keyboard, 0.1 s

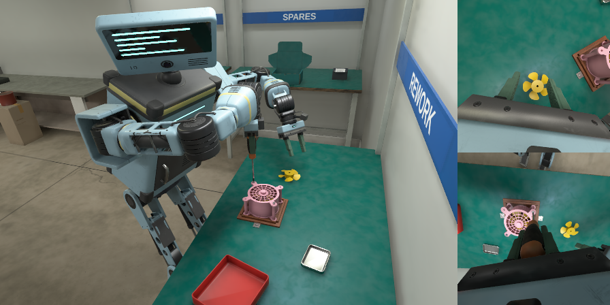R 55 519 957, 3 100 -1, 6 1 100, 30. L 252 626 1104, 22 87 -43, -89 0 -45, 55. Base. Camera 751, -3 49 87, 100 6 0

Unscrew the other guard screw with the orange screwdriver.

R> e12 x30
